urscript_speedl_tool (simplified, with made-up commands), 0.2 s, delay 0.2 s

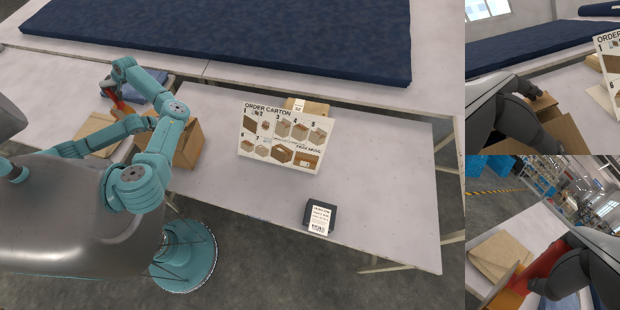R -590 694 714, -20 98 4, -93 -21 30, 16, tips 15 31 124, 20 62 125, 3 62 125. L -336 854 642, 50 86 -9, -30 7 -95, 96, tips 17 13 122, 22 -105 124, 5 -108 124. Base. Camera 1850, -9 87 49, 99 11 0

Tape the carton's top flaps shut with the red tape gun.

right: speedl(in_tool([0.000, -0.012, -0.001, 0.24, -0.01, 0.01]), a=5)
right: rq_move(254)
right: set_thumb([0.000, 0.000, 0.000])
right: set_index([0.000, 0.000, 0.000])
right: set_middle([0.000, 0.000, 0.000])
left: speedl(in_tool([-0.011, 0.002, 0.024, 0.00, 0.00, 0.00]), a=5)
left: rq_move(0)
left: set_thumb([-0.005, 0.001, -0.003])
left: set_index([0.000, 0.000, 0.000])
left: set_middle([0.000, 0.000, 0.000])
set_base([0.000, 0.000, 0.00])
